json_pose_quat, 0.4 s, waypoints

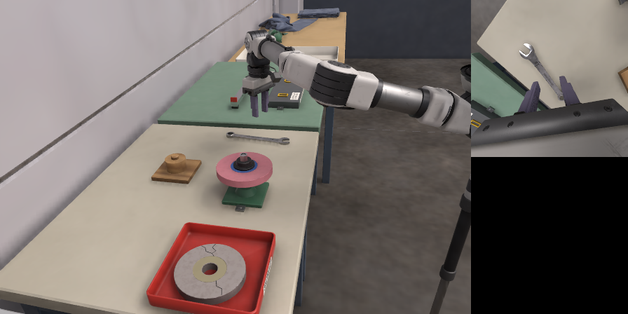R 775 -288 983, 0 0 -100, 58 81 0, 40. Base. Camera 699 854 1467, 13 -86 -50, -99 -11 -7
{"arm": {"position": [0.775, -0.288, 0.983], "rotation": [0.001, 0.307, 0.952, 0.001], "gripper": 0.040}, "base": [0.000, 0.000, 0.000]}

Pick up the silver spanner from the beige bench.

{"arm": {"position": [0.773, -0.314, 0.953], "rotation": [0.004, 0.136, 0.991, -0.001]}}
